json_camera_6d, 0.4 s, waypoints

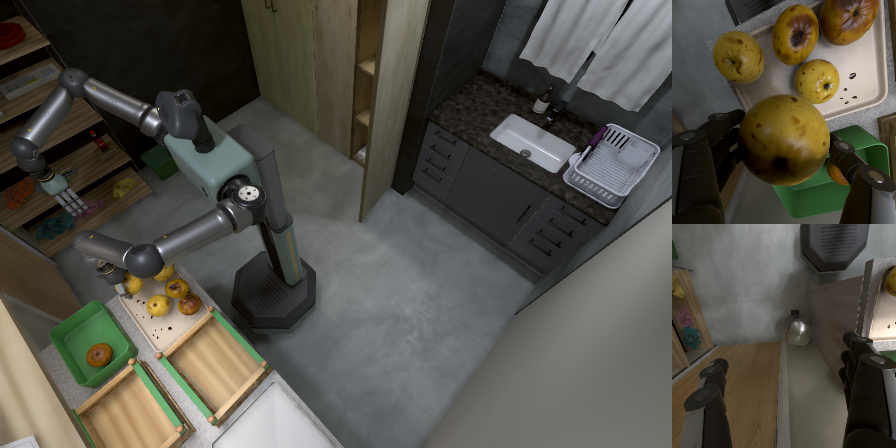R -1076 -99 1487, 0 53 85, 71 60 -37, 126, tips 0 -75 145, 23 74 147, 0 74 147, -23 74 147. L -805 229 1418, -2 51 86, 34 81 -48, 93, tips 0 55 145, 23 -51 146, 0 -55 146, -23 -49 147. Base. Camera 2427, 0 -53 -85
{"right": {"position": [-1.076, -0.099, 1.487], "rotation": [0.704, -0.604, 0.374, 0.710, 0.598, -0.371], "gripper": 0.126, "thumb": [0.000, -0.075, 0.145], "index": [0.023, 0.074, 0.147], "middle": [0.000, 0.074, 0.147], "ring": [-0.023, 0.074, 0.147]}, "left": {"position": [-0.805, 0.229, 1.418], "rotation": [0.941, -0.282, 0.186, 0.337, 0.812, -0.476], "gripper": 0.093, "thumb": [0.000, 0.055, 0.145], "index": [0.023, -0.051, 0.146], "middle": [0.000, -0.055, 0.146], "ring": [-0.023, -0.049, 0.147]}, "base": [0.000, 0.000, 0.000]}

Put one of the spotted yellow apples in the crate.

{"right": {"position": [-1.075, -0.098, 1.485], "rotation": [0.704, -0.604, 0.374, 0.710, 0.599, -0.369], "gripper": 0.126, "thumb": [0.000, -0.075, 0.145], "index": [0.023, 0.074, 0.147], "middle": [0.000, 0.074, 0.147], "ring": [-0.023, 0.074, 0.147]}, "left": {"position": [-0.700, 0.312, 1.358], "rotation": [0.941, -0.285, 0.183, 0.338, 0.813, -0.474], "gripper": 0.078, "thumb": [0.000, 0.043, 0.145], "index": [0.023, -0.045, 0.147], "middle": [0.000, -0.048, 0.147], "ring": [-0.023, -0.041, 0.147]}, "base": [0.000, 0.000, 0.000]}
